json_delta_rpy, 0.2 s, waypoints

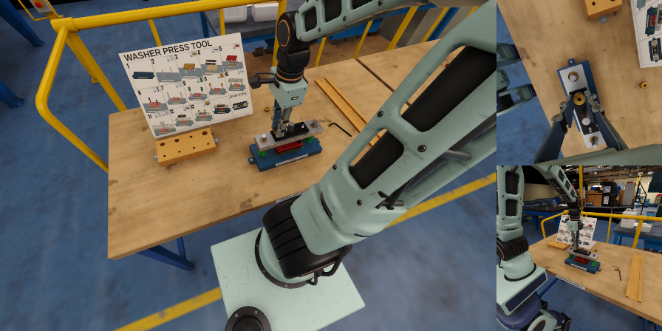R 368 -128 151, 1 1 -100, 100 -3 1, 25. Base. Camera -15 111 625, 50 -18 -85, -34 -94 0

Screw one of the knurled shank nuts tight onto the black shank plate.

{"arm": {"rotation": {"roll": -0.4, "pitch": 0.5, "yaw": -26.5}, "grip": 0.12}, "base": {"forward": 0.0, "left": -0.2, "turn_left": 0.0}}
